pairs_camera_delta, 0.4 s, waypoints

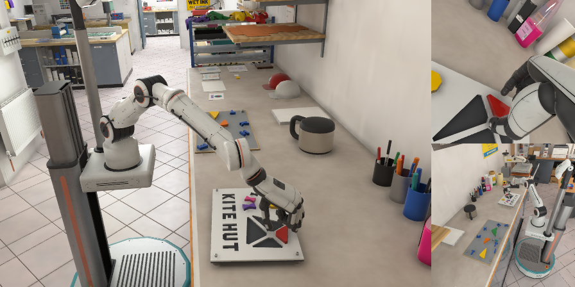R 208 259 1087, 5 90 43, 98 3 -18, 35, tips 21 28 177, 21 106 179, 9 63 102, -14 57 93, -31 56 83. Base. Camera 764, -4 -90 -43

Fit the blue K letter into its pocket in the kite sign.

position x=-9 y=-85 z=+132 rotation rx=-0.2 ry=-4.7 rz=-2.1 grip=+4 thumb thumb_x=+0 thumb_y=-3 thumb_z=+0 index index_x=+0 index_y=+2 index_z=+0 middle middle_x=+0 middle_y=-1 middle_z=+4 ring ring_x=+0 ring_y=+0 ring_z=+1 little little_x=+1 little_y=-1 little_z=+1 | base forward=+0 left=+0 turn_left=+0.0
